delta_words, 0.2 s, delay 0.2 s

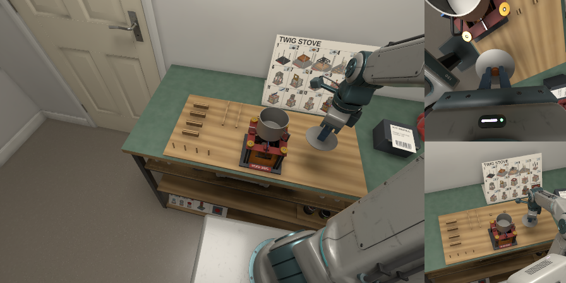R 334 494 380, 1 100 0, 63 0 78, 16. Camera 709, 0 81 58, 100 0 0

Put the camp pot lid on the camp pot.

R left 71 up 59 away 30 tipaway 0 close 6
